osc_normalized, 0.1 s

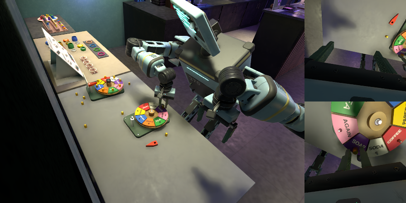R 383 -32 67, 0 -1 -100, 71 -70 1, 24. L 457 328 265, 0 0 -100, 0 -100 0, 110. Base. Camera 892 523 740, -46 -60 -65, -82 58 5

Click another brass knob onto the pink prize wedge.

[0.004, -0.033, 0.091, 0.000, 0.000, 0.000, 0.57, 0.000, 0.000, 0.000, 0.000, 0.000, 0.000, -1.00, 0.000, 0.000, 0.000]
